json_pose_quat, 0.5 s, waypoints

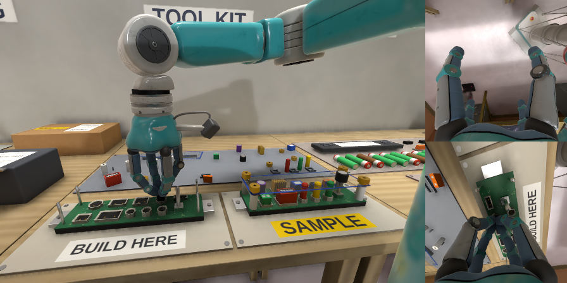R 394 -198 894, 1 0 -100, 15 99 0, 5, tips 0 -9 123, 9 0 123, 0 9 123, -8 0 124. L 311 398 1148, 0 0 -100, 0 -100 0, 126, tips 0 73 123, 73 0 123, 0 -73 123, -73 0 123. Base. Head -46 17. Camera 142 -67 1059, 67 -69 -29, -72 -70 0
{"right": {"position": [0.394, -0.198, 0.894], "rotation": [0.003, 0.074, 0.997, -0.001], "gripper": 0.005, "thumb": [0.000, -0.009, 0.123], "index": [0.009, 0.000, 0.123], "middle": [0.000, 0.009, 0.123], "ring": [-0.008, 0.000, 0.124]}, "left": {"position": [0.311, 0.398, 1.148], "rotation": [0.000, -1.000, 0.001, 0.001], "gripper": 0.126, "thumb": [0.000, 0.073, 0.123], "index": [0.073, 0.000, 0.123], "middle": [0.000, -0.073, 0.123], "ring": [-0.073, 0.000, 0.123]}, "base": [0.000, 0.000, 0.000], "head": [-0.799, 0.297]}

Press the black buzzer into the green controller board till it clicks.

{"right": {"position": [0.395, -0.198, 0.888], "rotation": [0.000, 0.074, 0.997, 0.002], "gripper": 0.000, "thumb": [0.000, -0.001, 0.121], "index": [-0.002, 0.000, 0.120], "middle": [0.000, -0.002, 0.120], "ring": [0.003, 0.000, 0.121]}, "left": {"position": [0.312, 0.398, 1.148]}}
